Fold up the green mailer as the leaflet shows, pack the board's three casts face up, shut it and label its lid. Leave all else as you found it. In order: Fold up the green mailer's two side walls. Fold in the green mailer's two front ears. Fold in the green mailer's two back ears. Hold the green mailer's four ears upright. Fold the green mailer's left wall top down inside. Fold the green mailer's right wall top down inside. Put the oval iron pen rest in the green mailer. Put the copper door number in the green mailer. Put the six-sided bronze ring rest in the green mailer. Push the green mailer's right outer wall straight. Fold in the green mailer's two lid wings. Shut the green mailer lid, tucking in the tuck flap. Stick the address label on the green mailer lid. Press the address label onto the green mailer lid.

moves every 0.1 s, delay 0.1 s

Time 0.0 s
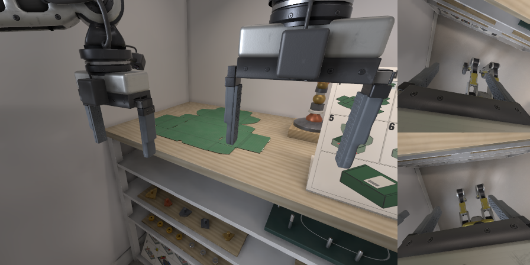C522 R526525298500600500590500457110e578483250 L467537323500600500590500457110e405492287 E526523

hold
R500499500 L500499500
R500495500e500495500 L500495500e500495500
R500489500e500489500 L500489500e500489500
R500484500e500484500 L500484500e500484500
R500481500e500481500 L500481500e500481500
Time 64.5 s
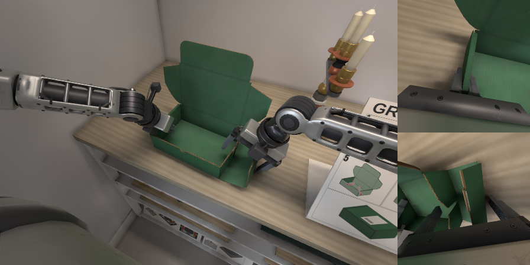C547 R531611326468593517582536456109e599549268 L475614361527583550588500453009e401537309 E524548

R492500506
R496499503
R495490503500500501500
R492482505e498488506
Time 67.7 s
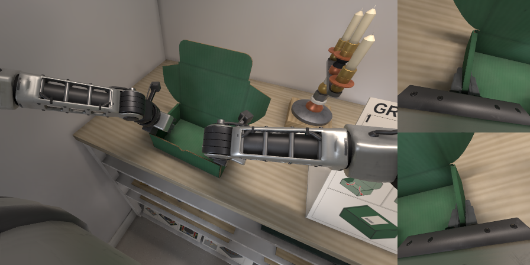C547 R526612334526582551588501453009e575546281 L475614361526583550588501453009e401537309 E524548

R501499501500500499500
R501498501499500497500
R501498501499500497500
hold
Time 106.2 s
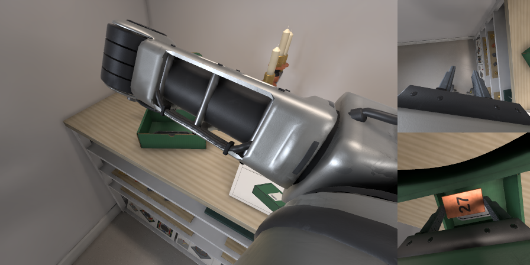C541 R468593392500597524600500498089e482522310 L409567280475593528575500566039e385526204 E460542

hold
hold
R500519500
R500538500e503520507
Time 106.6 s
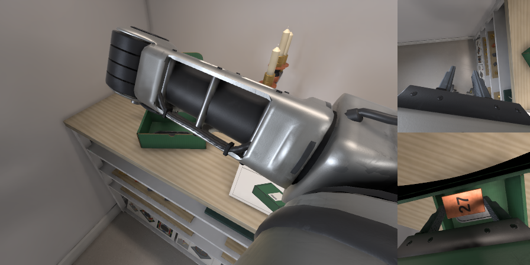C541 R468595393500597525600500498089e482525311 L409567280475593528575500566039e385526204 E460542

R500546500e505525509
R500540501e506524508
R500529500e505518505
R499517500
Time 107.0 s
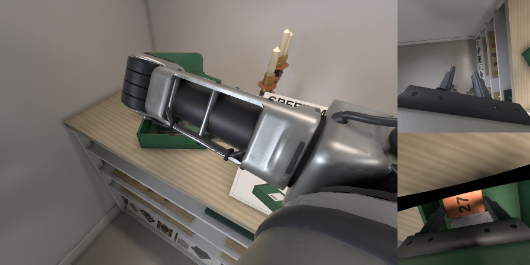C541 R468612393501597524600500498089e484533314 L409567280475593528575500566039e385526204 E460542

R500511499
R500509500500500500510
R500505500500500500509
R500503500
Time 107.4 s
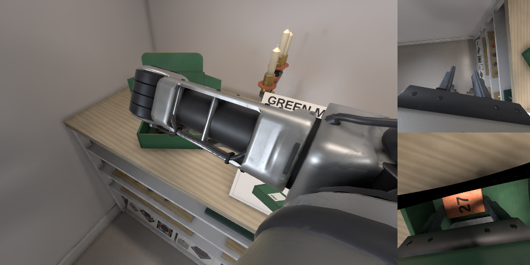C541 R468618393500597525600500498097e485537315 L409567280475593528575500566039e385526204 E460542

hold
R500496500
R500477500
R499455500
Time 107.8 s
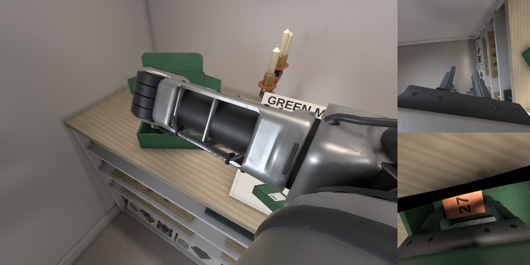C541 R468617393500597524600500498098e485535314 L409567280475593528575500566039e385526204 E460542

R500444499e492465491
R501444498e495465493
R504446496e496466490
R509448493499501500492e497467488
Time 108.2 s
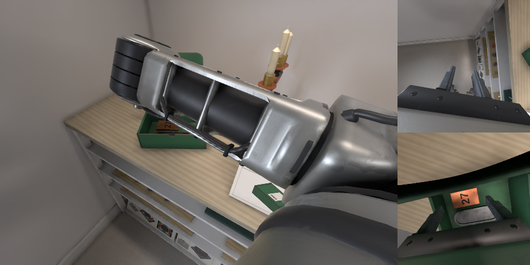C541 R468594392500597525600500498098e482520310 L409567280475593528575500566039e385526204 E460542

R526454487499504500500
R544460482499506500491
R556464479498508501500
R561466478498508501494e506466485
